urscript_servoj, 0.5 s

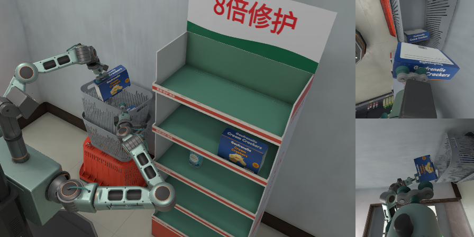R joints 101 66 101 134 21 24 10, 526 -141 937, 75 66 -1, 10 -13 -99, 40. L joints 136 4 45 56 61 -47 40, 688 127 916, 36 -10 -93, 89 -28 37, 0. Torso joints 352. Camera -457 -984 1991, 66 37 -65, 52 -85 5
servoj([1.7550, 1.1523, 1.7646, 2.3445, 0.3604, 0.4230, 0.1720]) # right
rq_move(0) # right
servoj([2.3771, 0.0635, 0.7939, 0.9803, 1.0635, -0.8241, 0.6983]) # left
rq_move(255) # left
set_torso([0.352])

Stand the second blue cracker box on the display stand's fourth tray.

servoj([1.7228, 1.0000, 1.7167, 2.2929, 0.3106, 0.5568, 0.0444]) # right
servoj([2.5197, 0.2138, 1.0357, 1.4071, 0.9887, -0.7334, 0.6711]) # left
